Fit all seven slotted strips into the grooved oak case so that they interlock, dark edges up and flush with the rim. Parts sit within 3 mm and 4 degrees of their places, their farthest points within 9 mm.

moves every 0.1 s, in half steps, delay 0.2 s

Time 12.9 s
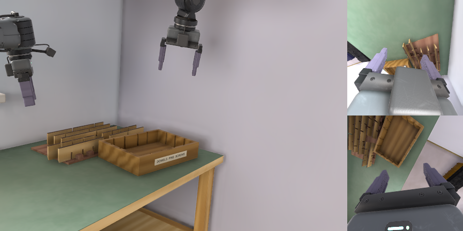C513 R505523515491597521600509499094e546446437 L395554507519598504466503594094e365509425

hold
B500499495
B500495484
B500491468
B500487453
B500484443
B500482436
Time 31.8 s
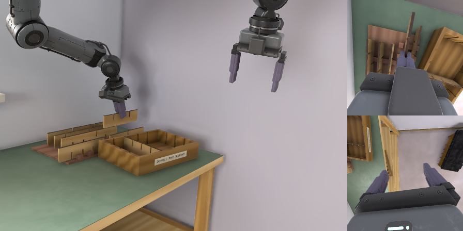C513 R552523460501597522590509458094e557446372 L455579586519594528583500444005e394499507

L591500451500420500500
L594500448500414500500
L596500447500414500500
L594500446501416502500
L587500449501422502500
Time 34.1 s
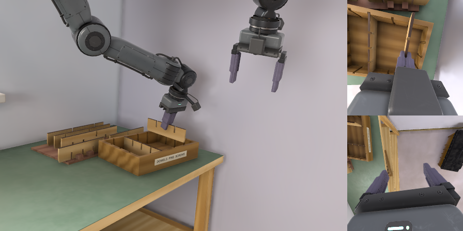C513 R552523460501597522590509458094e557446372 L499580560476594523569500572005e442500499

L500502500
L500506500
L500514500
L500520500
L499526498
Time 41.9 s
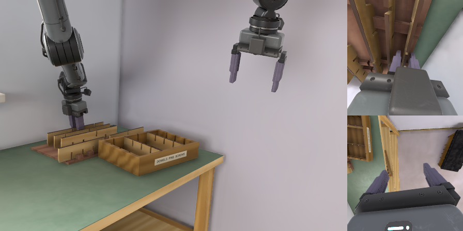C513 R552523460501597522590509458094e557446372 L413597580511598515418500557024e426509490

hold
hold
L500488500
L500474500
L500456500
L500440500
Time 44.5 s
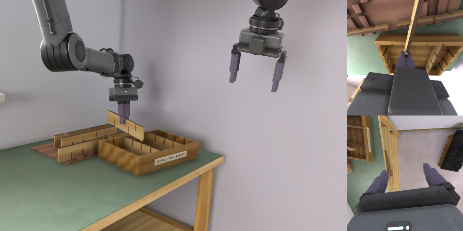C513 R552523460501597522590509458094e557446372 L464578553509598484586500550004e430512477

L575500463499588498500
L572500465499582498500
L561498471500572500500
L550498477500560500500
L537500482500544500500
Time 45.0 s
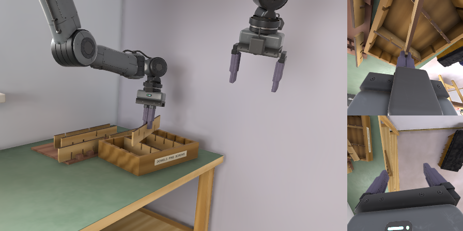C513 R552523460501597522590509458094e557446372 L486578542493598483594500465004e436509484

L527500489499530498500
L517504492499518498500
L509508496500508500500
L502512499
L500514500
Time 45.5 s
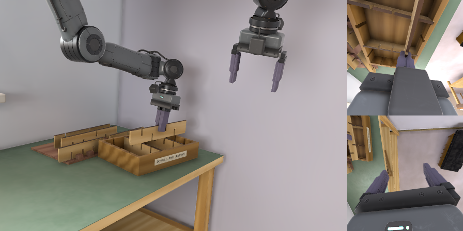C513 R552523460501597522590509458094e557446372 L495578538488598487573500432004e439506488

L500512500
L500506500
L501502502
hold
L500500500
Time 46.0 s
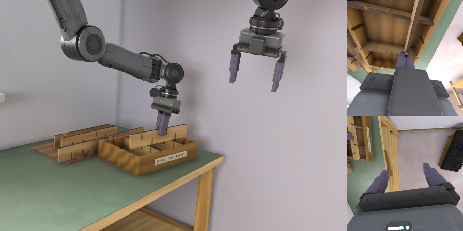C513 R552523460501597522590509458094e557446372 L496581537487598487573500431004e439506490

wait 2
L500502500
L499506498
L499514498
L499522498
L498526501
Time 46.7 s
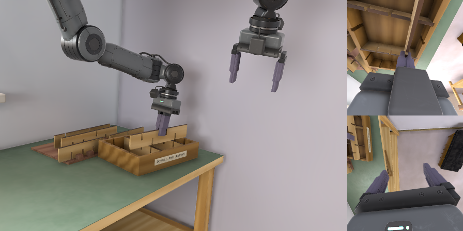C513 R552523460501597522590509458094e557446372 L496582537487598487573500431004e439506490

L499530498
L499534498
L499534498
L496538495
L496538495500500500500
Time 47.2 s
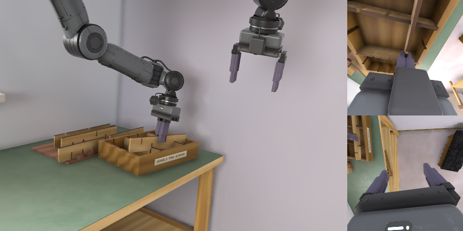C513 R552522460501597522590509458094e557446372 L495587538486598486573500431005e440504493

L496532495
L496528495
L495522496
L495516496
L494514495
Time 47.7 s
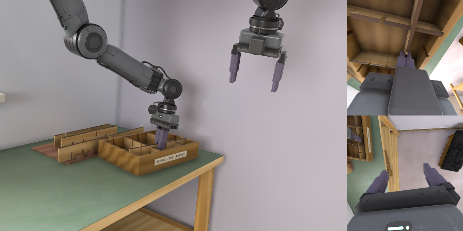C513 R552523460501597522590509458094e557446372 L496594538488599488573500431004e439503495

hold
hold
L496508495497500502519
L498506497498500501500
L499504496
L500500497500500500500
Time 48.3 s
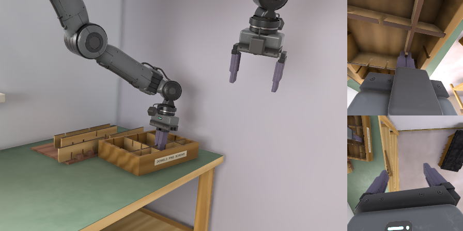C513 R552523460501597522590509458094e557446372 L496596538489599488573500431005e439503495

hold
hold
hold
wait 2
L502484503
L505466504
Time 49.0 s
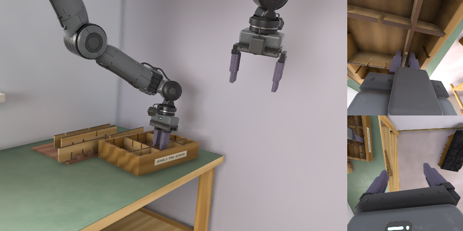C513 R552522460501597522590509458094e557446372 L496596537489599488573500431024e439503495

L506448505
L503438508
L493450513502500499500
L478472514503500498500
L452490519505498494500e463516488
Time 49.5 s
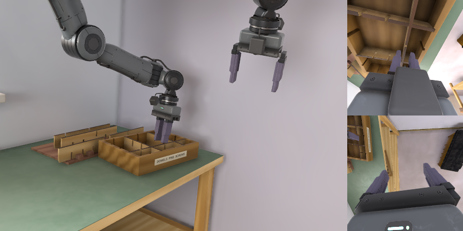C513 R552523460501597522590509458094e557446372 L497587538489599488573500431024e439505492

L427498530508496491500
L405502540513494490500
L393502544513494487500
L385502547515494486500
L384502548517494487500
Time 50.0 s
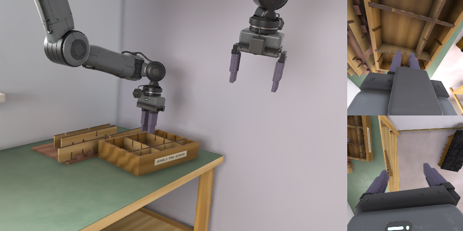C513 R552522460501597522590509458094e557446372 L481581546496600496575500433024e426510487

L384502548516494488500
L384502548515494486500
L382500550517494487500
L385500547516492488500
L396500544514494489500
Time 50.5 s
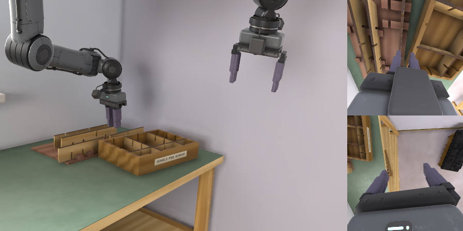C513 R552523460501597522590509458094e557446372 L452582558508599509578500437024e403513481

L409500539514496489500
L431502528510496493500
L453506518508496497500
L480510510
L491514502502500499500
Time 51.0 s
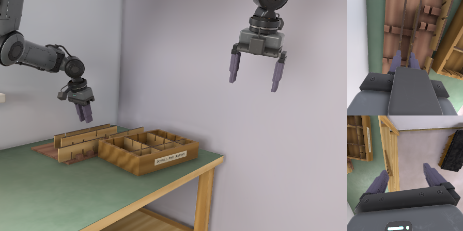C513 R552523460501597522590509458094e557446372 L422582570518595524581499442024e387510479

L498510501
L498508501
hold
hold
hold
